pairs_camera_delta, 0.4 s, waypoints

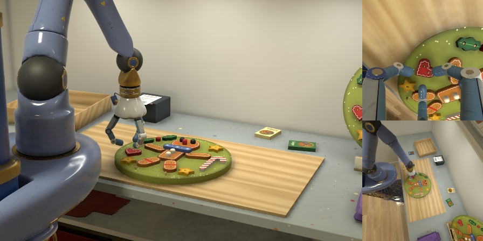R -146 72 1728, -1 95 30, 99 -2 10, 41, tips 0 -29 132, 25 14 132, -24 14 132. Base. Camera 650, 2 -95 -30

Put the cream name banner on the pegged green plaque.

position x=-12 y=-3 z=-1 rotation rx=-0.2 ry=+0.0 rz=+0.0 grip=+4 thumb thumb_x=+0 thumb_y=-3 thumb_z=+0 index index_x=+2 index_y=+2 index_z=+0 middle middle_x=-3 middle_y=+2 middle_z=+0 | base forward=+0 left=+0 turn_left=+0.0
